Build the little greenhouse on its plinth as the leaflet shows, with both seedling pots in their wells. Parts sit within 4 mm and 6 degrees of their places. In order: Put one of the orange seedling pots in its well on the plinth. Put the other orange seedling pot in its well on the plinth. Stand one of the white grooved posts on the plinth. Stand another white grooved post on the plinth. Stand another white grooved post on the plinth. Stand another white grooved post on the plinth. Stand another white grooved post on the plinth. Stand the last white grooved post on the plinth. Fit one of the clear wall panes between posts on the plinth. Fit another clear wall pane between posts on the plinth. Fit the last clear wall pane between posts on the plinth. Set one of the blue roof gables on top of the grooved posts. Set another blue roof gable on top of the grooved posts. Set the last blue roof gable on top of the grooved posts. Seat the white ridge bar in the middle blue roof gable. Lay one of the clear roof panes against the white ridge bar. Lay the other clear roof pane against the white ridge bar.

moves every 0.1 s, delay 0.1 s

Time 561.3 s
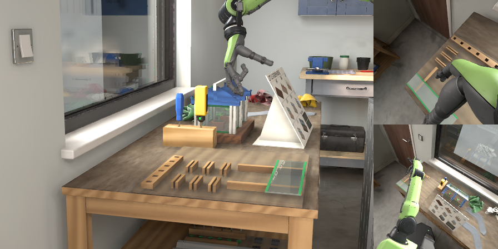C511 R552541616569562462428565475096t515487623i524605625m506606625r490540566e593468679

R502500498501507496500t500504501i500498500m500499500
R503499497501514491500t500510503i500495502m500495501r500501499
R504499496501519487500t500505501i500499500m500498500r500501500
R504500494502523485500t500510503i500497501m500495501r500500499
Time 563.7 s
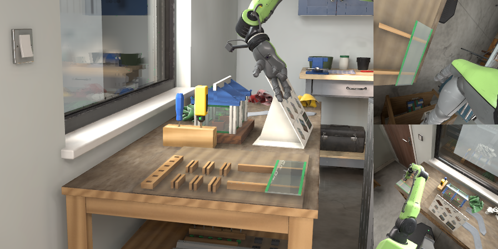C511 R563547608486551415580556520093t515492624i524598627m506602625r490540566e591467687

R514502501509519481500
R515502501509519481500
R516501502510519480500
R517501502510518480500
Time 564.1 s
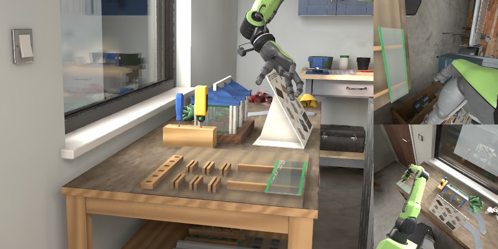C511 R569549609480567428596529501093t515492624i524598627m506602625r490540566e590468689

R516500502509517482500
R515500501509515483500
R512499501507511487500
R508499501505507492500
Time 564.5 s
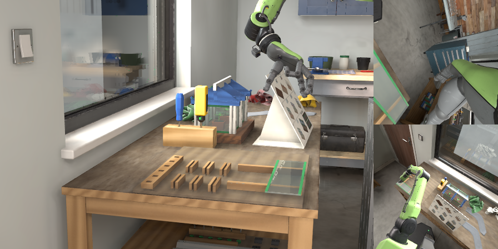C511 R575549610484581443598505479093t515492624i524598627m506602625r490540566e590468690

R504500500502504496500
hold
hold
R500499501500499500500
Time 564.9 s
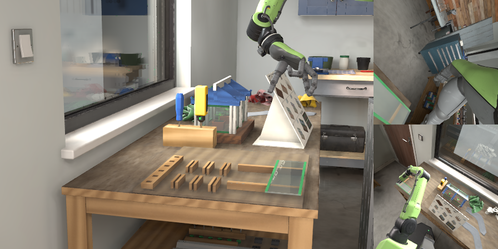C511 R577549610486583446597500474093t515492624i524598627m506602625r490540566e590468690

hold
hold
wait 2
R501501500
R501505500e500505500
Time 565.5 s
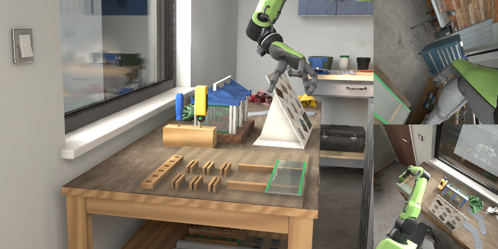C511 R577549610486583446597500475093t515492624i524598627m506602625r490540566e590468690

R500511500e500511500
R500516499e500517500
R500521499e500520500
R500525499e500523501
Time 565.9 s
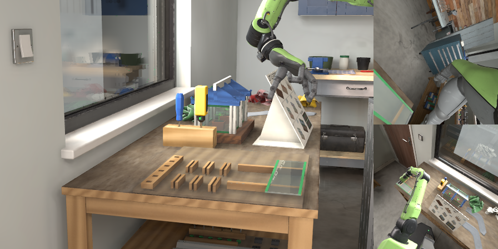C511 R577556610486583446597500475093t515492624i524598627m506602625r490540566e590475690

R500527500e500524501
R500526500e500523501
R500525499e500523501
R499524499e500523500
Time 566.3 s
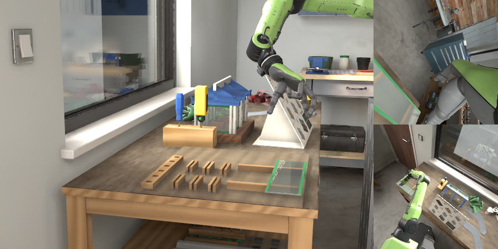C511 R577567610485583446597501474093t515492624i524598627m506602625r490540566e590485690

R499523499e500522500
R500524499e500522500
R500523499e500522500
R500522499e500522500
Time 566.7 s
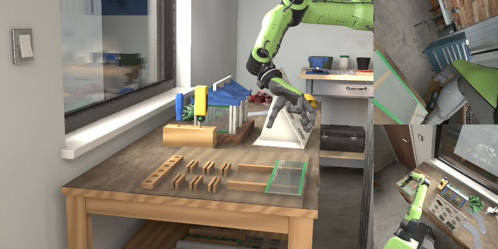C511 R577577611485583446597501474093t515492624i524598627m506602625r490540566e590495690

R499523498e500522500
R500524499e500523500
R500524499e500523500
R500523499e500522500
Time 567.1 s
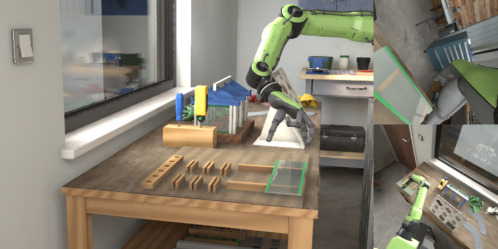C511 R577587610485583446597501474093t515492624i524598627m506602625r490540566e590505690

R499523499e500522500
R499523499e500522500
R500520499e500522500
R500515499e500519499
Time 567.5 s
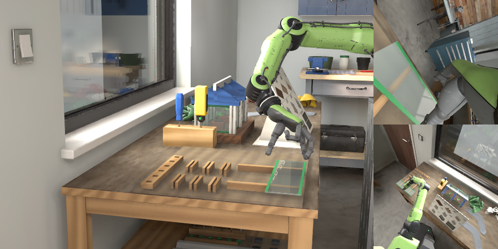C511 R577597610486583446597500475093t515492624i524598627m506602625r490540566e590515690

R500509499e500511499
hold
hold
hold
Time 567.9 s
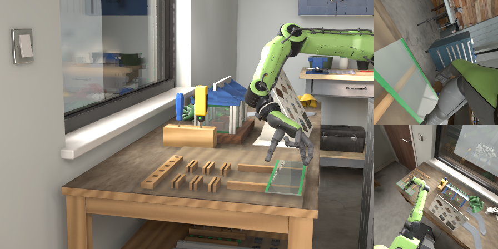C511 R577599610486583446597500475093t515492624i524598627m506602625r490540566e590518690

hold
hold
R500500499500501500500
R501499498
hold
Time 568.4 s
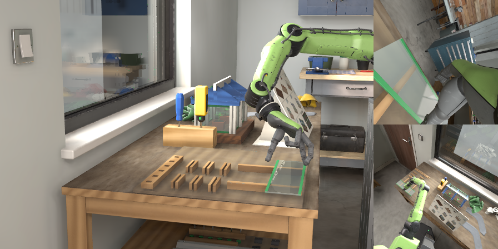C511 R577599610486583446597500474093t515492624i524598627m506602625r490540566e590518690

hold
hold
R500502500
R500509500e500510500
R500517500e500518500
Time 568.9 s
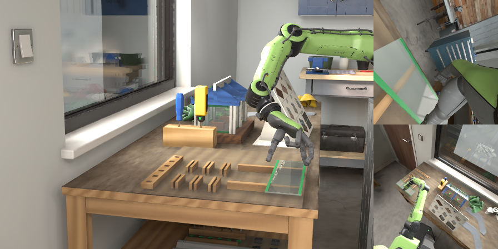C511 R577600610486583446597500474093t515492624i524598627m506602625r490540566e590519690

R500522500e500522500
R500521500e500521500
R500515500i501506498e500515500
Ri501506498
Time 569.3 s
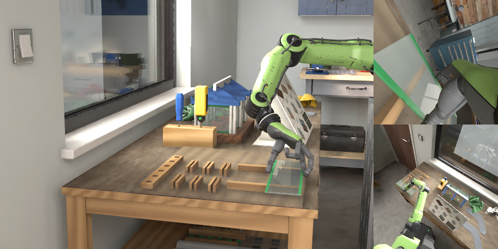C511 R577609610486583446597500474095t515491624i523600626m506602625r490540566e590528690

Ri501506498
R500501500i501505498
hold
hold
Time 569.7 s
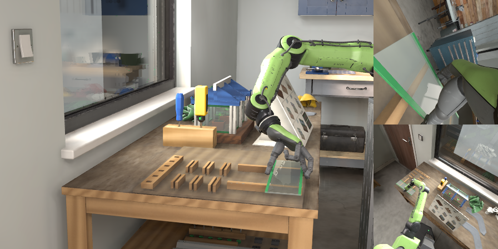C511 R577609610486583446597500474096t515491624i524603625m506602625r490540566e590528690

Rt500506500i500503499m500494500
Ri500502499
Rt500501500m500494500
Ri500501500m500499500
Rt500510502i500498501m500497501r500500499
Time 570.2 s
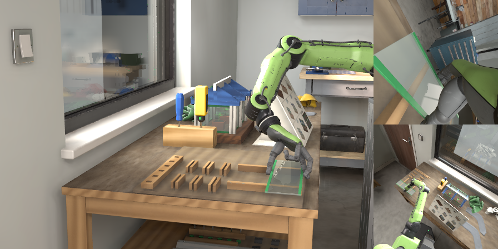C511 R577609610486583446597500474093t515492624i523603625m506597625r490540566e590528690

Rt501520502i500495501m500494500r500500497
Rt501524502i500491503m500490500
Rt500521501i500491502m500488499r500500497
Rm500489500r500500497
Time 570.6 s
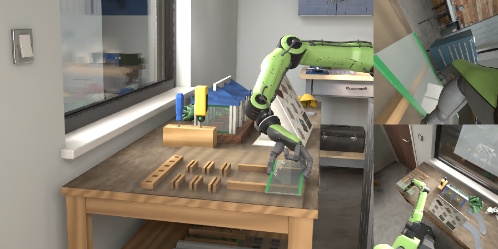C511 R577609610486583446597500474087t515497625i523600626m506597625r490540563e590528690

Rm500488500
Ri500495501r500500497
hold
Rr500501497
hold
R501501499
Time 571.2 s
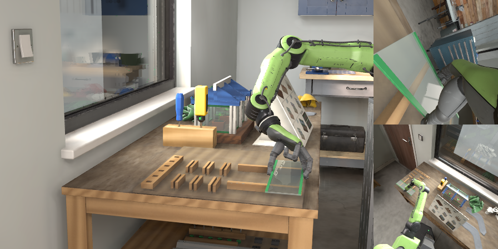C511 R577609610486583446597500474086t515498625i523600626m506597625r490541558e590528690

Rr500501498
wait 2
R500500500
R500498500
R500494499e500494500
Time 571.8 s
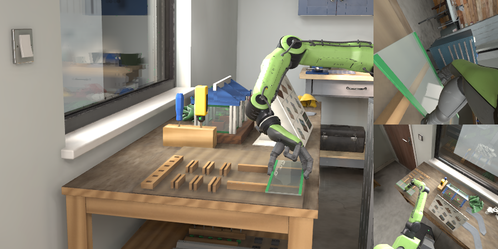C511 R577609610486583446597500474086t515498625i523600626m506598625r490542556e590528690

R500488499e500488500
R501483500e500483500
R501480501e500481500
R501477501t499519500i501491502m500489499r500501500e500478500
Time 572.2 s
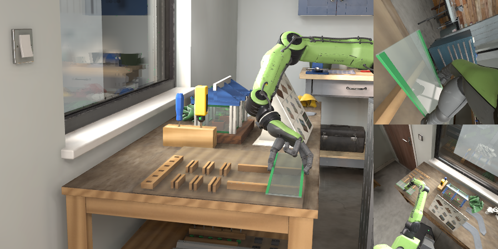C511 R577604609486583446597500474083t515500625i523601626m506594625r490542556e590521690

R500474501e500477500
R500472500e500476499
R501473500t501519500i500489502e500477499
R501475501t502517500i498483502m500496500e500477500
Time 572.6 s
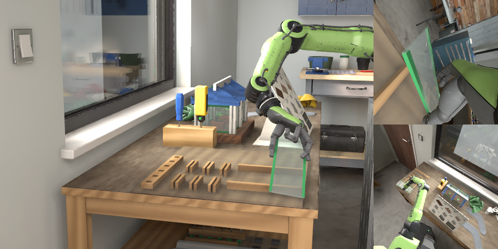C511 R577593609486583446597499475068t514509625i525598626m506585624r490543556e590511690

R501477501t502514498i499489499m500493500e500478500
R500500500500500500500t501512497i499491498m500491499e500497501
Rt501512497i500492498m500490499e500510500
Rt501511497i500491498m500490498
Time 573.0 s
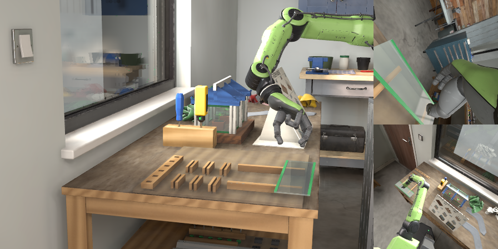C511 R577589610486583446597500474037t516527623i523581626m506576624r490543556e590509690

Rt500509498i500491499m500490499
Rt500508499i500492499m500492499
Rt500506499i500494499m500493500
Rt499488504i500502501m500504503r500499502
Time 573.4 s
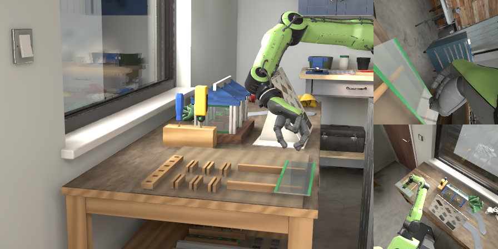C511 R577589609487583446597499475015t516538621i523571624m506565623r490543556e590508690

Rt499492504i500498501m500500503r500497510
Rt499494503m500498502
Rt500502501i500495500
Rt500504500i500495500m500494500
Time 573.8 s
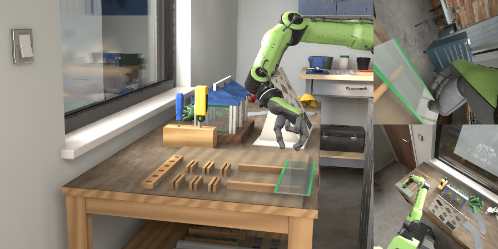C511 R577589609487583446597499475020t515531624i523569625m506564626r490540565e590508690

Rt500504500i500495500m500494500
Rt500504500i500495500m500494500
Rt500504500i500495500m500494500
Rt500504500i500495500m500494500
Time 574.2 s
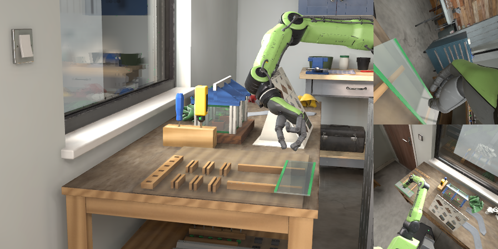C511 R577589609487583446597499475009t516536624i523563625m506557626r490540566e590508690

Rt499504500i500495500m500494500
Rt499504500i500495500
Rt500504500i500495500
Rt500504500i500495500 B508500497
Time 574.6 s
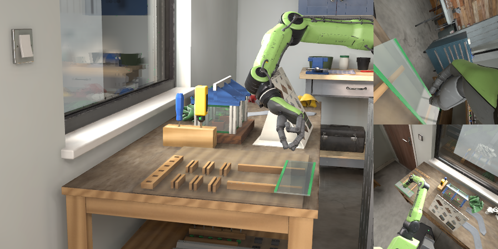C511 R577589609487583446597499475000t515540625i523557626m506551626r490540566e590508690

Ri500494500 B523500492
Rt500507498i500497499m500496498 B538500487
Rt501508497i499497498r500500497 B545500486
Rt500504499i500500499m500498499 B542500486
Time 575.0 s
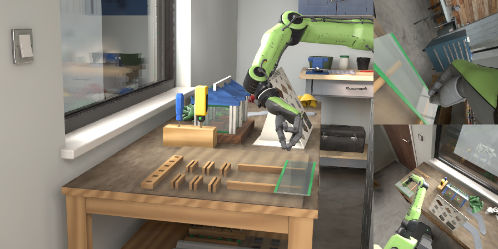C511 R573589602485583446596499472000t515542625i524552626m507551626r490540566e589508680

Rt500504498m499498498 B532500489
Rt500505498m499497498r500501498 B516500494
Ri499498499r500501498
Rm500497499
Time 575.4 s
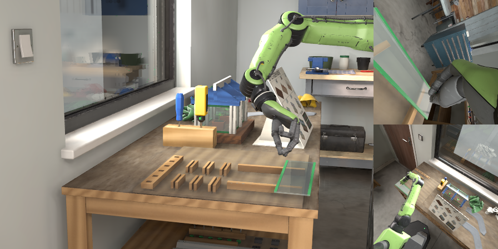C511 R570589594484583447595499470000t515543624i524553625m506551625r490541562e587508674

Rt500504499r500500499
hold
hold
hold
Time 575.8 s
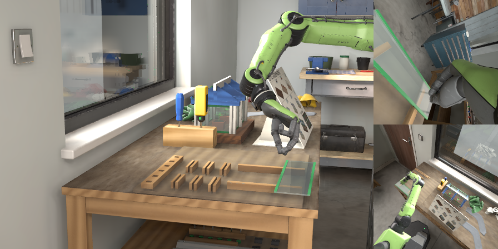C511 R570589595484583447595499470000t515543624i523553625m506551626r490541561e587508674

hold
R518511495503500502500t500501500i501502501m500501500
R533521491506500503500t499481503i503520504m501520503r500500502
R527516493505500503500t500457502i502535504m502541502r500499504
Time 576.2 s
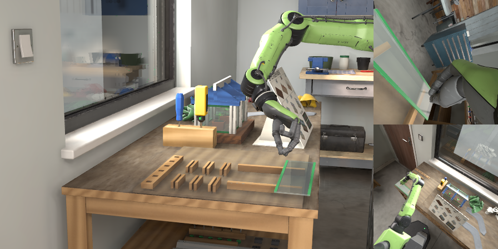C511 R575592594482584449595502470000t515542625i524554626m506552626r490541561e588507672

Rt500450499i500540500m500544500r500499505
Ri498531496
Ri498518496m498517497
Rm499508498
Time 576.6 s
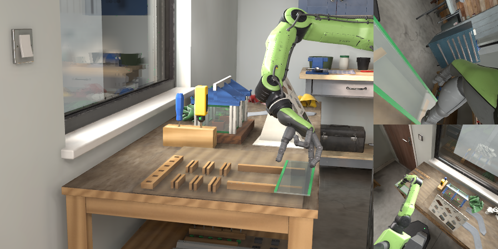C511 R579595593481585452595504470088t515493625i524595627m507598627r490540566e588506671

hold
R501499500
hold
hold
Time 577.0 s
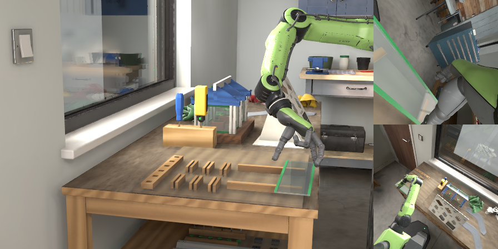C511 R579595592481585452595504470096t515490624i524602626m506604625r490540566e588506671

hold
R501504500e500504499
R501513500e500512499
R500521500e500520500
R499525499e500523500
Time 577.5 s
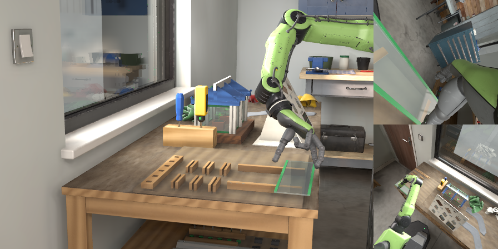C511 R579598593481586452595504470096t515490624i524602626m506604625r490540566e588511671

R499526499e500523500
R500523499e500522500
R500517499e500520499
R500509499e500511499
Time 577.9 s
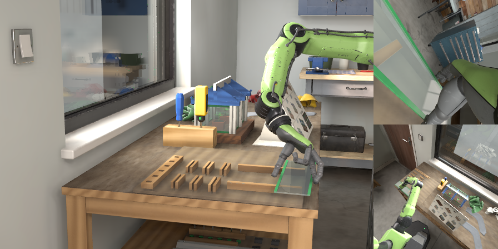C511 R579609593480585452595505469096t515490624i523603625m506604625r490540566e588521671

hold
hold
hold
Ri501501500
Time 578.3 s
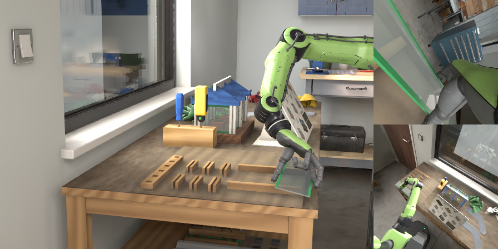C511 R579610592481585452595504470096t515490624i523603625m506604625r490540566e588521671

Rt500503501m500498500
Rm500496500
R500500500m500495500
Rt500501501m500495500
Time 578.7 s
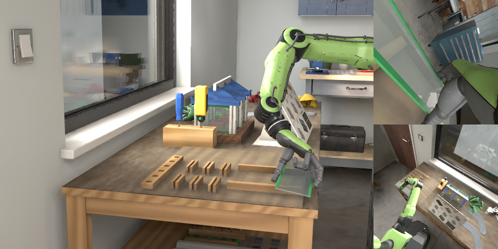C511 R579610592481586452595504470096t515491624i524605624m506602625r490540566e588521671

Rt500503501i500497501m500499500
Rt500511502i499493502m500496500r500500498
Rt501521504i499490503m500492501r500500497
Rt501523503i499488503m500489500
Rt501519503r500500497
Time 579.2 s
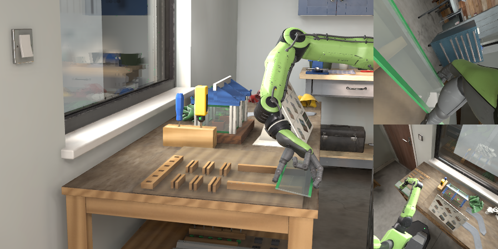C511 R579610592481585452595504470091t515496625i523604625m506600626r490540564e588521671

Rt501518502i500487503m500488500r500500497
Rm500487500
Rt500518502r500500497
hold
Rt500514502i500491502m499490500
Rt500506501i500496501m500496500r500500501
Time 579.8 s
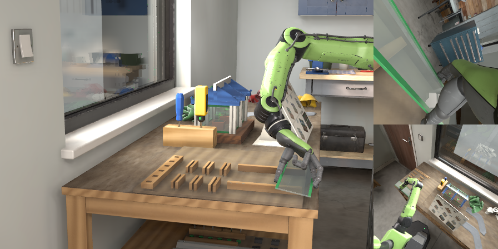C511 R579610592481586452595504470088t515497625i523602626m507599626r490540559e588521671

Rt500499500i500501500m500501500
Rt500499500i500502500m500502500
Rt500498500i500502499m500503500
Rt500498500m500504500
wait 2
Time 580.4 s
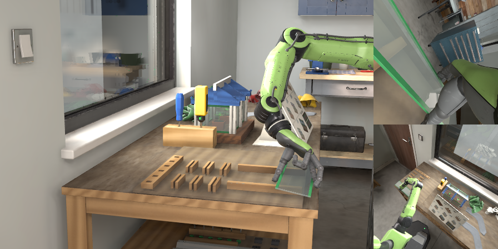C511 R579610592481586452595504470096t515491624i523605624m507604625r490540560e588521671

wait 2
Rt501502501
Ri501500500
Rt501503501
hold
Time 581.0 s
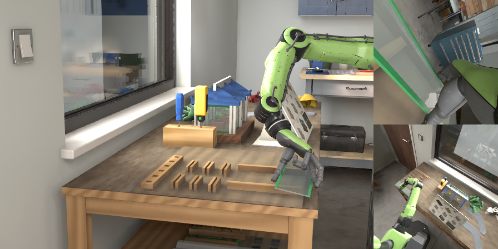C511 R579610592481585452595504470096t515490624i523605625m507605625r490540560e588521671

Rt500504501
hold
Rt500504501
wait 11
Rt501504501
hold
Rt501505501
Rt501505501
Rt501506501
Rt500505501i501499500
hold
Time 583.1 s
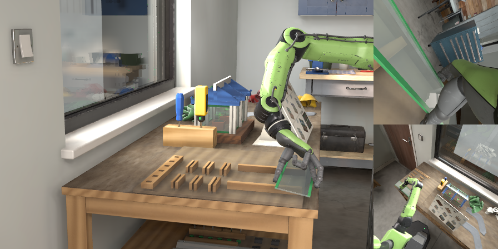C511 R579610592481585452595504470095t516495625i523605624m507605625r490540560e588521671

Rt500503500
Ri501500499
Rt501503500
Rt501502500
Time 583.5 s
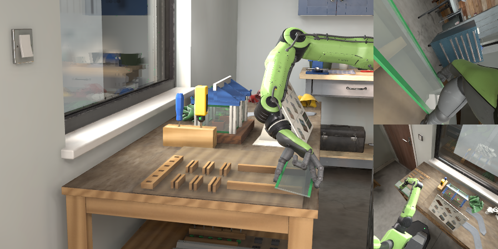C511 R579610592481586452595504470095t515495624i523605625m507605625r490540560e588521671

Rt501501500i500502499
hold
Ri500503498
hold
hold
Ri501504498
hold
Ri501504498
hold
Rt500501500
Ri501504498
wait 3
Ri500504498
hold
R500501501
hold
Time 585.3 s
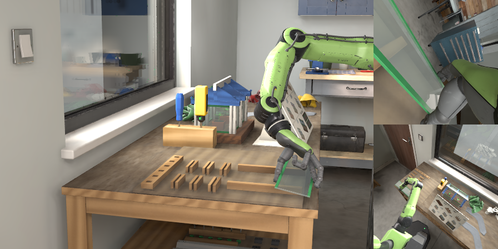C511 R579610592481585452595504470095t515496624i523607624m507605625r490540560e588521671

R500500500
hold
Ri501503498
Ri501503498
Ri501503498
Rt501500500i501503498
Ri501503498
hold
hold
hold
Ri501503498
hold
Ri501503498
Ri501503498
hold
Rt499500500
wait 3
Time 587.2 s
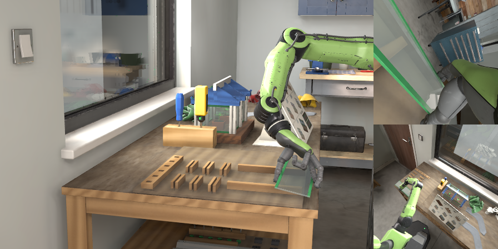C511 R579610592481585452595504470095t515496624i523607624m507605625r490540560e588521671

hold
Ri500503498
Rt501501500i500503498
Ri500503498
Rt501500500i501503498
Ri501503498
Ri501503498
Rt500498500i501503498
Rt499497500i501503498
Rt499497500i501502498
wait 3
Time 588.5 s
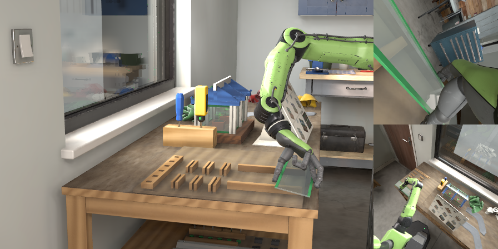C511 R579610592481585452595504470096t515492624i524607624m507605625r490540560e588521671

hold
Ri500503498
hold
hold
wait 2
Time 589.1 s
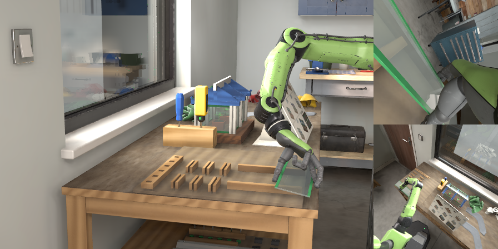C511 R579610592481585452595504470096t515492624i523607624m507605625r490540560e588521671

Ri501504498
hold
hold
hold
hold
hold
hold
Ri501503498
Ri501503498
Ri501503498
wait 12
Ri500503498
hold
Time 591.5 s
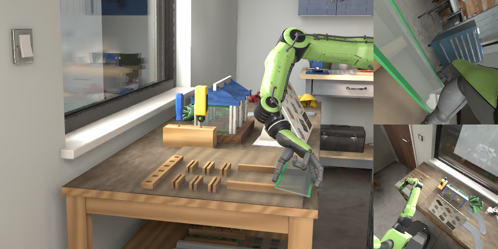C511 R579610592481585452595504470096t515493624i523607624m507605625r490540560e588521671

hold
hold
hold
Ri501503498
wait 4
Ri501503498
hold
Ri501503498
hold
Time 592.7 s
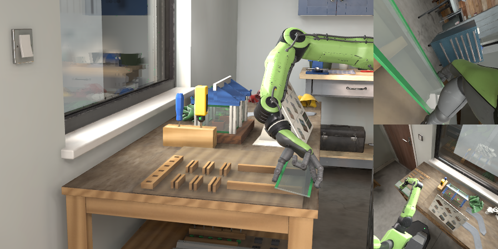C511 R579610592481585452595504470096t515493624i524607624m507605625r490540560e588521671

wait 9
Ri500503498
Ri500503498
hold
hold
Ri501503498
R500499500i501503498
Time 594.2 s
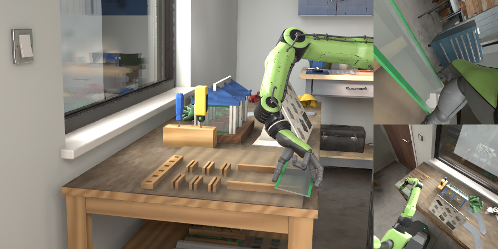C511 R579610592481585452595504470096t515493624i523607624m507605625r490540560e588521671

R500494500i501503498e500494499
R500485500i501503498e500485499
R500479501e500479499
R501477501t500498500i500501500m500501500r500500502e500477500
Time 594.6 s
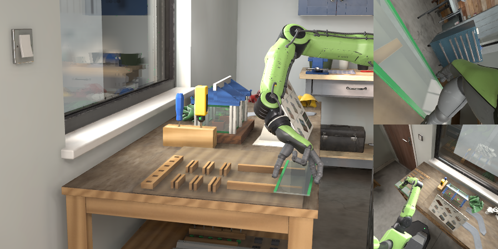C511 R579604592481585452595504470096t515493624i524606624m507605625r490540560e588516671

R501481501t500497500i500499500r500500504e500481500
R501489500t500496499r500500504e500489500
Rr500500503
Ri500501500r500500502
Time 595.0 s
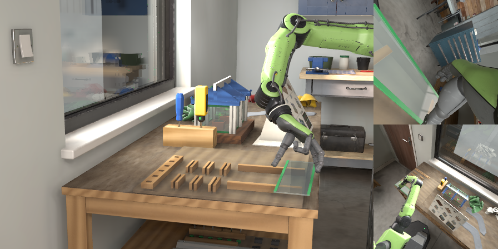C511 R579599593481585452595504470096t515488623i524605624m507606625r490540564e588510671

hold
Rr500500501
R500499500
B496500497
